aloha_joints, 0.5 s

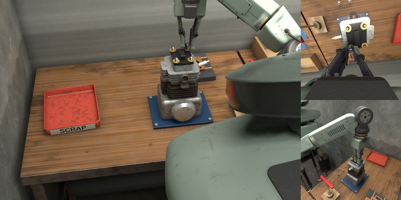R joints 48 114 -68 77 -70 115 54, 741 -50 247, 0 0 -100, 28 96 0, 13. Torso joints 605. Base. Camera -133 288 846, 73 -19 -66, -26 -97 -2
[0.844, 1.987, -1.191, 1.343, -1.218, 2.003, 0.945, 0.11, 0.605, 0.000, 0.000, 0.000]

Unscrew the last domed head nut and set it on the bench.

[0.846, 1.979, -1.184, 1.345, -1.226, 2.007, -0.178, 0.06, 0.605, 0.000, 0.000, 0.000]
